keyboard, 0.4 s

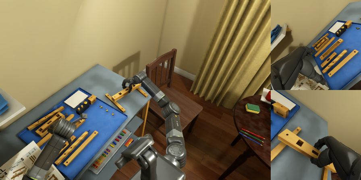R 14 1064 1031, 0 100 -1, -68 1 73, 30, tips 15 25 125, 23 70 125, 6 70 125, -10 43 56, -22 42 51. L -300 882 512, 0 100 0, 71 0 -71, 96, tips 15 12 123, 21 -106 124, 4 -106 125, -13 -107 122, -28 -104 102. Base. Camera 1137, 5 72 70, 100 -7 0

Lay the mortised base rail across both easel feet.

R> f23 x15
